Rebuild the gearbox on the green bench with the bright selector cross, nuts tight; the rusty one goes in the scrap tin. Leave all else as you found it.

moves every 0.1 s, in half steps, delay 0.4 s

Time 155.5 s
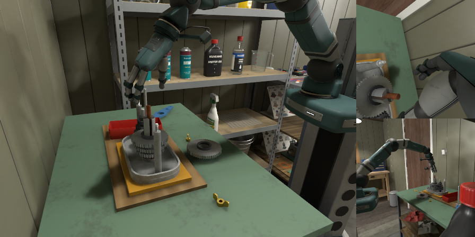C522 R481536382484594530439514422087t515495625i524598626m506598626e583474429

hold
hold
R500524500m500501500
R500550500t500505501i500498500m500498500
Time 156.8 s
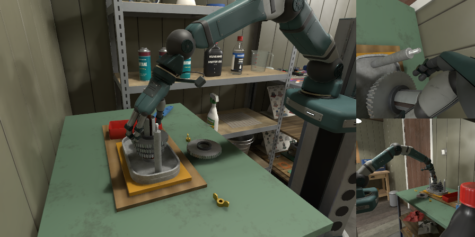C522 R480563382484594530440515421080t515500625i524595625m506595625e578481427

R502500500t500507500i500494500m500494500
R500502500t500514500i500488500m500488500
Ri500489500m500488500
Rt501505501i500499501m500499500
Rt501517500i499495501m500494499
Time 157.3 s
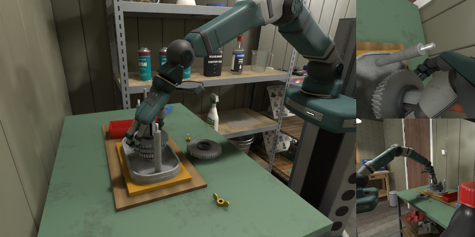C522 R480567382484594530440515421085t515497624i524597625m506596625e578483427

Rt502530498i499488500m500488498
Rt502532497i499484500m500485498
Rt503533496i499482500m500482498
R500500500t503533496
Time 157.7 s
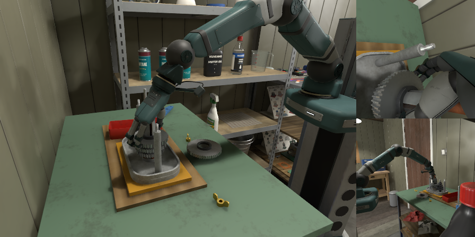C522 R479567382484594530440515421073t514502624i524591625m506591626e577483427

R500488500
R500470500
R500438500
R500412500
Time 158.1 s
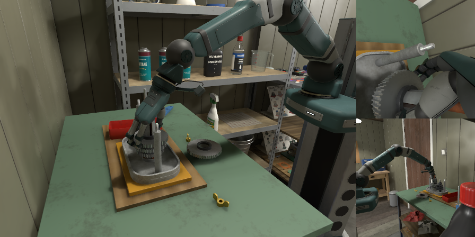C522 R480567382484594530440515421071t515505624i524591626m506591625e577483427

R500398500
R502400502t499533495
R510408506
R522420510
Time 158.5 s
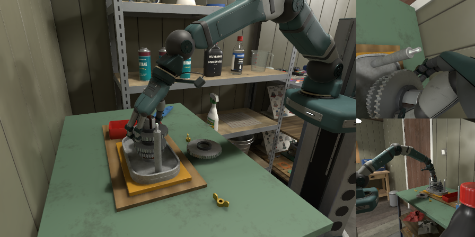C522 R479559382484594530440515421070t517506625i525591626m506591626e579481427

R546452524
R570488537
R586510545500502500500
R594520547
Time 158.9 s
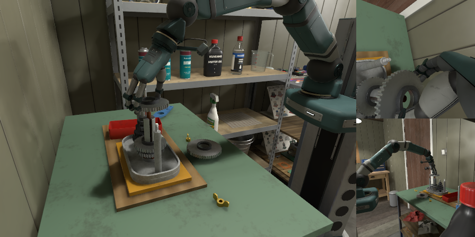C522 R481540382484594530440515421070t516506625i525591626m506591626e583475429

R594528547
R592534545
R584546543
R574560539
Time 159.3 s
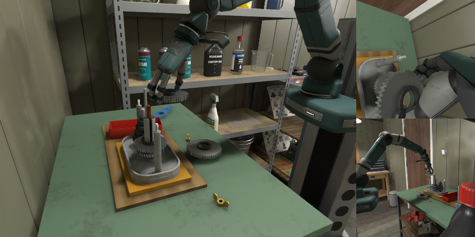C522 R496538390483594530439514422070t516506625i525591626m506591626e595462435

R556578528
R536588518t499532495m500482497
R516596510
R504592504
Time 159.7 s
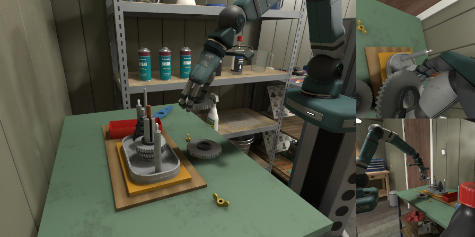C522 R515548400483594530439514422070t516506625i525591626m506591626e609453442

R500572502
R500548500
R502524500
R502508500
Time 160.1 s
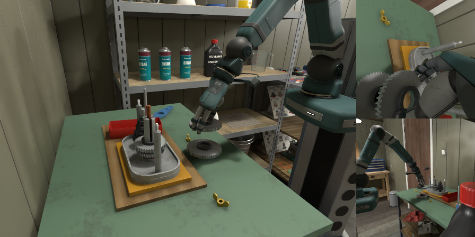C522 R522568403484594530439514422070t515506625i525591626m507591626e607454441

R500500502
hold
hold
hold
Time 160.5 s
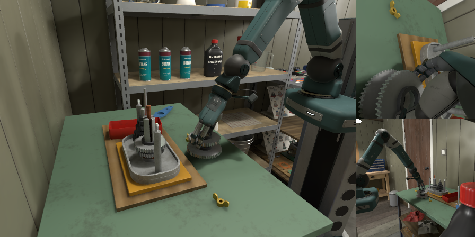C522 R522578403484594530439514422070t515506625i525591626m507591626e600459437

hold
hold
R500494502
hold
Rt501532495i498483499
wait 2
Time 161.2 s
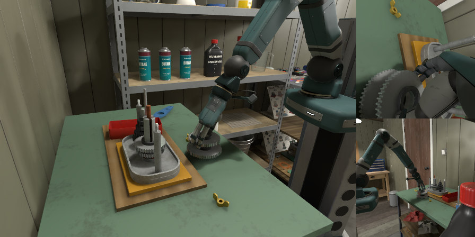C522 R522579403484594530439514422070t515506624i525591626m507591626e599459437

R502508502502496500500
R504522502504494502500
R502522502504494502500
R502516502
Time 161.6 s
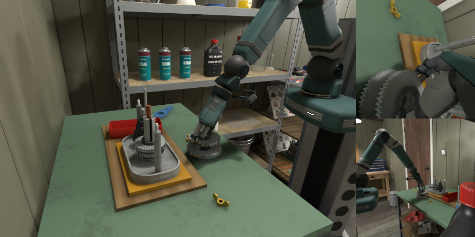C522 R522578403484594530439514422070t515506624i525591625m507591626e599459437

hold
R500498500
hold
hold
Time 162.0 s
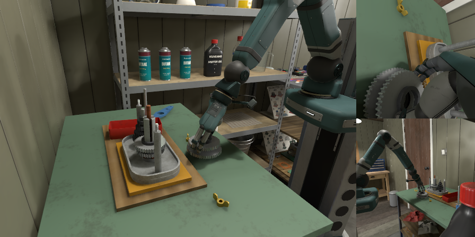C522 R522583403482593531442516420070t515506624i525591625m507591626e597461436

R500502502t501525498i498488500m500487498
Rt500508500i499496500m500495500
Rt500499500i500501500m500501500
R500496502t500497500i500503500m500503500
R500474502t500496500i500505500m500505500
R500450500t500493500i500507500m500507500
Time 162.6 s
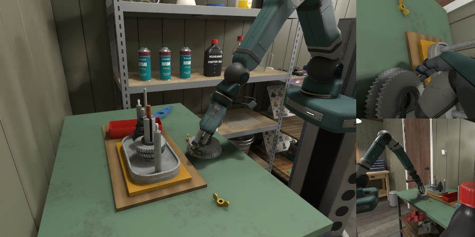C522 R522584403481593531442515420070t514505624i524590625m507591625e596461436

R502432500t501495500i500503500m500504500
R498422500t501498500i500499500m500499500
R490414496
R478410490
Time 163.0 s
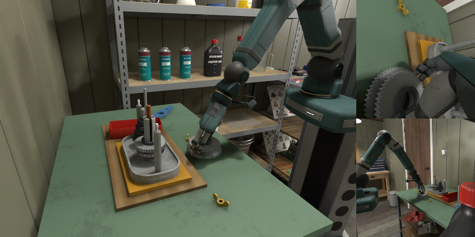C522 R522582403482593531442516420077t514502624i524594625m507594626e598460437

R460412482
R444416474500502498500
R428430467
R418440461
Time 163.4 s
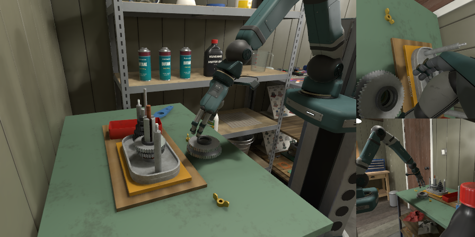C522 R521565403481593531442515420083t515497624i524595625m507596626e606454441

R412450457498502500500
R410456457
R416462461
R426468465500500500500
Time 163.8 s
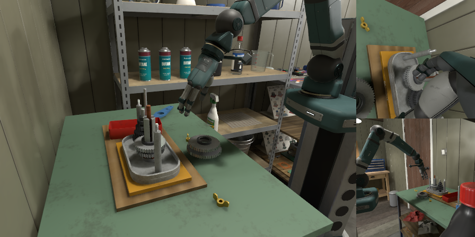C522 R510547397483593531442516420082t515498624i524595625m507595626e605455440

R436482469
R446500474498502502500
R468520486498502502500
R488532496
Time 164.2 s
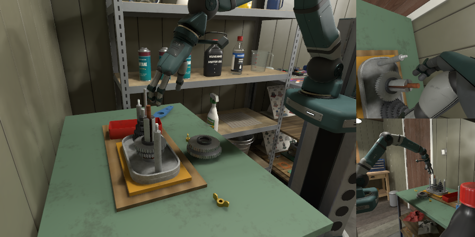C522 R492537388484594531441516421082t515498624i524595625m507595626e592465434

R498524500
R500512500
hold
hold
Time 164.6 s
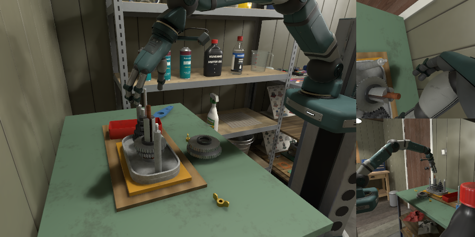C522 R481537383485594531440516421082t515498624i524595625m507595626e583475429

R500500500
hold
hold
hold
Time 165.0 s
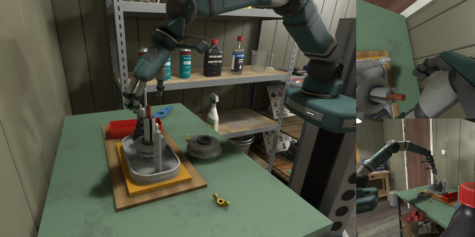C522 R480541382484594531440516421082t515498624i524595625m507595626e582476429

hold
R500500500
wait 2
R500520500t500503500i499499500m500499499
R500542500t500509501i499496501m500496500
R500562498t500504500i500498500m500499500
R500576500t500499500
R500584500
R500582500i500501500
R502570500t500499500
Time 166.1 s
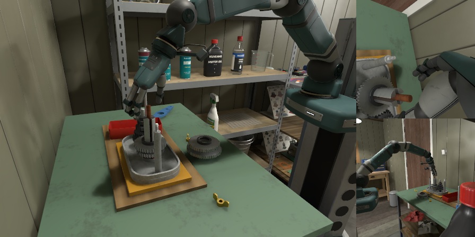C522 R480547382484594531440516421076t515502625i524593626m507593625e582476429

R502552500
R500536500
R500524498
R500512500
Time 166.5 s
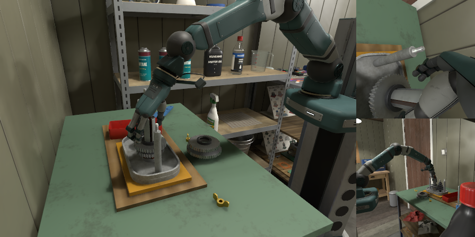C522 R480565382485594531440516421078t515500625i524593626m507594625e579481427

R500502500
R500500500
hold
Rt500505500i500495500m500494500
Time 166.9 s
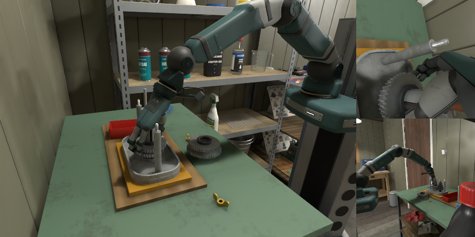C522 R480572382484594531440516421079t515500625i524594626m507594625e577484426

R500500500t500511500i500489500m500488500
Rt500511500i500489500m500488500
R500502500t500507500i500501500m499500500
Rt501508500i499498500m500497499
Rt502518499i499492500m500492498
Rt502525498i499486500m500486498
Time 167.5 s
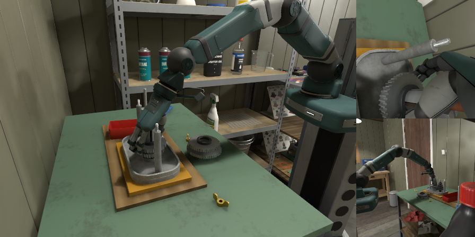C522 R480572382484594530440516421071t515503625i524589626m507589626e577484426

hold
Rt502527497i499484499m499484498
R500502500
R500488500
R500470502i499486499
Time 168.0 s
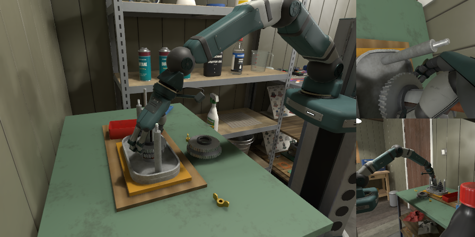C522 R480572382485594531440516421065t514507624i524588626m506588625e577484426

R500440502
R502416502
R502402500
R500400500
R500402502
R504410504
